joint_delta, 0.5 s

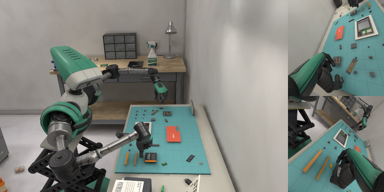R joints 84 70 -58 101 118 -85 -61, 484 -255 42, 0 1 -100, -3 100 1, 12, tips 18 28 106, 18 66 107, 6 44 74, -10 40 66, -22 39 59. L joints 125 68 -103 93 118 -64 -35, 571 272 69, -1 0 -100, -56 83 0, 16, tips 17 -25 107, 17 -69 107, 6 -44 74, -10 -40 66, -21 -39 60. Torso joints 138. Base. Camera 583 -1165 752, -8 91 -40, 100 6 -4

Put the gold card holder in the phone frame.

R508481464493507489438501t500500500i500499500m500500500r500500500l500500500 L495504502465488501507501t500500500i500500501m500500500r500500500l500500500 B500500500
